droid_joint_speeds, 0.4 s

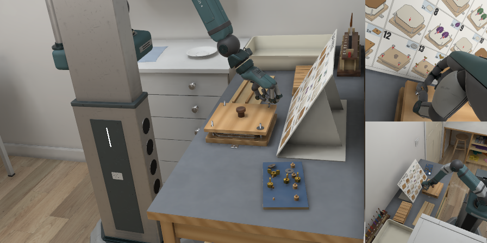R joints 103 50 104 -13 14, -56 -584 68, 13 -7 -99, -41 -91 1, 7, tips 18 31 107, 18 62 108, 6 44 65. Torso joints 723. Base. Camera -1427 -848 711, 83 35 -44, 33 -93 -12

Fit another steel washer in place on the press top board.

[0.00, 0.03, -0.01, -0.02, 0.00, 1.00, 0.000, 0.000, 0.000, 0.000, 0.000, 0.000, 0.000, 0.000, 0.000, 0.000, 0.000, 0.000, 0.000]
